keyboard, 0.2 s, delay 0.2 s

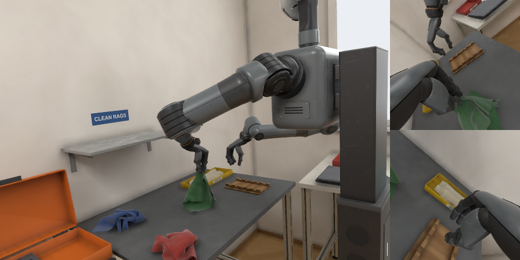R 181 364 1341, 1 100 0, -78 1 63, 28, tips 17 25 124, 26 69 125, 6 69 125, -15 68 121. L 5 335 1159, 1 100 0, -63 0 -77, 0, tips 16 -37 123, 24 -49 124, 6 -48 124, -13 -48 121. Base. Camera 502, -1 13 99, 100 8 0

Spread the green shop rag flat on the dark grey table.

L> a13 f11 w11 q2
